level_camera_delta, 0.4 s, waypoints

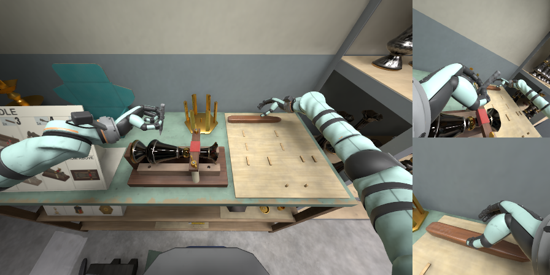R 273 429 548, -70 71 5, 7 0 100, 53, tips 13 7 104, 18 72 105, 3 72 105. L -112 250 279, 97 24 0, 0 0 -100, 0, tips 15 -30 90, 16 -46 91, 5 -38 53. Base. Head 0 38. Camera 1307, 0 76 66, 100 0 0

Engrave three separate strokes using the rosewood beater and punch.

R500552497500501500499t500500500i500500500m500500500 L500500500t501485492i504516487m500500501 B500500500
